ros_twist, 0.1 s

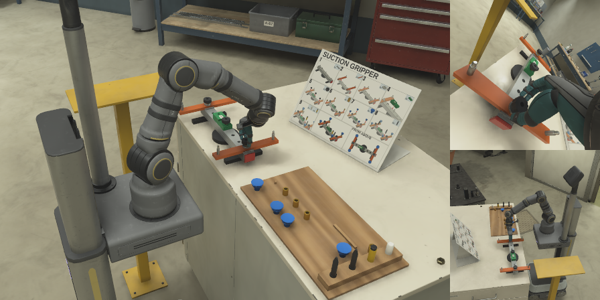R 430 131 985, 1 0 -100, 10 99 0, 36, tips 13 15 105, 19 63 106, 5 63 106. Base. Camera -215 -1050 1885, 35 74 -57, 90 -43 1

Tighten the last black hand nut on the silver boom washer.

twist: {linear: {x: -0.001, y: -0.006, z: -0.004}, angular: {x: 0.04, y: -0.01, z: 1.26}}
gripper: {position: 0.026}
thumb: {thumb_x: -0.001, thumb_y: 0.031, thumb_z: 0.000}
index: {index_x: 0.005, index_y: -0.030, index_z: 0.000}
middle: {middle_x: 0.005, middle_y: -0.030, middle_z: 0.000}
cmd_vel: {linear: {x: 0.000, y: 0.000}, angular: {z: 0.00}}
